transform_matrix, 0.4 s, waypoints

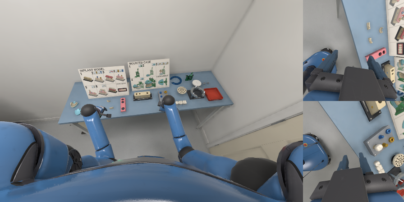R 532 -52 987, 33 12 -94, 93 -22 29, 35. L 414 407 1012, 30 17 -94, 93 -29 24, 94. Base. Camera 99 5 1717, 56 4 -83, 6 -100 0
right matrix: 0.174 0.930 0.325 0.532 0.968 -0.222 0.117 -0.052 0.181 0.294 -0.938 0.987; gripper: 0.035
left matrix: 0.229 0.927 0.298 0.414 0.944 -0.287 0.166 0.407 0.239 0.243 -0.940 1.012; gripper: 0.094
base: 0.000 0.000 0.000

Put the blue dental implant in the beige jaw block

right matrix: 0.174 0.930 0.323 0.534 0.968 -0.221 0.117 -0.052 0.180 0.293 -0.939 0.986
left matrix: 0.229 0.927 0.296 0.416 0.944 -0.286 0.166 0.407 0.239 0.242 -0.941 1.011
base: 0.032 0.000 0.000
